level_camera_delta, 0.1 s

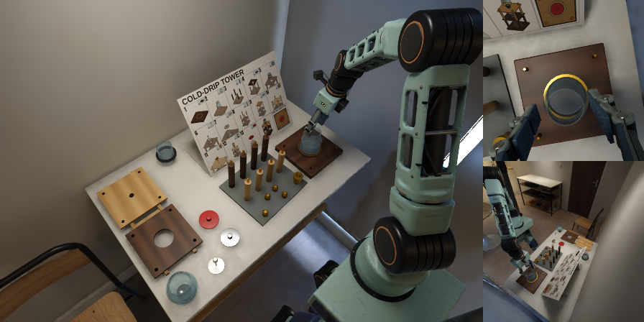R 263 770 741, -12 98 14, 70 -1 71, 66. Base. Camera 914, 1 80 60, 100 -1 0

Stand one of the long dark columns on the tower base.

R491487497499506500500 B500500500
